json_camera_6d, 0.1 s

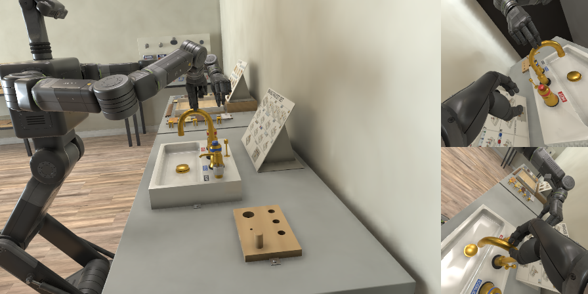R -96 -148 1164, 8 93 35, -9 -34 94, 7, tips 12 36 123, 24 58 125, 7 59 126, -10 41 62, -22 40 56. L -3 -190 1349, 14 99 0, -23 4 97, 29, tips 15 -25 125, 23 -69 125, 7 -69 125, -10 -40 66, -21 -39 60. Base. Camera 519, -6 -94 -33
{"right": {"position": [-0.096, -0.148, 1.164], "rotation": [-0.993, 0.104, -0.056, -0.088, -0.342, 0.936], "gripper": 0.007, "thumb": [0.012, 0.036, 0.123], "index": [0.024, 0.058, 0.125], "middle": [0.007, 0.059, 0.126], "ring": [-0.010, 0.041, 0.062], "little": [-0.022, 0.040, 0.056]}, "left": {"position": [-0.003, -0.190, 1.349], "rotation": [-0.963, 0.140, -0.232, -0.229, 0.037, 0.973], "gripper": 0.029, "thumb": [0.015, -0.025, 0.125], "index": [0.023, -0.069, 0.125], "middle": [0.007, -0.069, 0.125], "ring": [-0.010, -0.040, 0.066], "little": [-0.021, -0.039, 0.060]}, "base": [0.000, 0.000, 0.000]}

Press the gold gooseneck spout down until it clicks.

{"right": {"position": [-0.097, -0.139, 1.167], "rotation": [-0.993, 0.095, -0.068, -0.096, -0.339, 0.936], "gripper": 0.000, "thumb": [0.014, 0.039, 0.122], "index": [0.024, 0.056, 0.124], "middle": [0.007, 0.056, 0.125], "ring": [-0.010, 0.041, 0.063], "little": [-0.021, 0.039, 0.057]}, "left": {"position": [-0.002, -0.190, 1.350], "rotation": [-0.963, 0.139, -0.232, -0.229, 0.038, 0.973], "gripper": 0.029, "thumb": [0.015, -0.025, 0.125], "index": [0.023, -0.068, 0.125], "middle": [0.007, -0.069, 0.125], "ring": [-0.010, -0.041, 0.065], "little": [-0.021, -0.039, 0.060]}, "base": [0.000, 0.000, 0.000]}
